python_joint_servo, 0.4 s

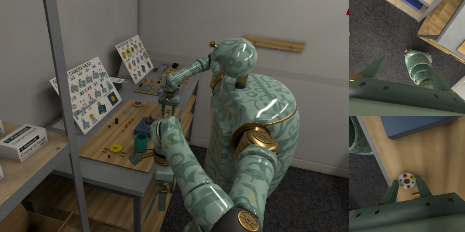R joints 56 98 -64 129 108 -87 -14, 320 -428 886, -1 -1 -100, 96 -29 0, 46. L joints 109 70 -85 138 143 -120 109, 341 270 1021, 0 0 -100, -1 -100 0, 110. Torso joints 285. Base. Camera 359 801 1586, -5 -87 -50, -100 2 8
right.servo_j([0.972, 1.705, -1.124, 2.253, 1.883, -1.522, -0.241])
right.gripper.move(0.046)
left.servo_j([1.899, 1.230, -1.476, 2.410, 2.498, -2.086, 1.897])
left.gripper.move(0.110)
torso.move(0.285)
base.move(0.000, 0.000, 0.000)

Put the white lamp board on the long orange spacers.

right.servo_j([1.023, 1.614, -0.917, 2.281, 2.131, -1.837, 0.201])
right.gripper.move(0.040)
left.servo_j([1.898, 1.228, -1.477, 2.408, 2.497, -2.086, 1.896])
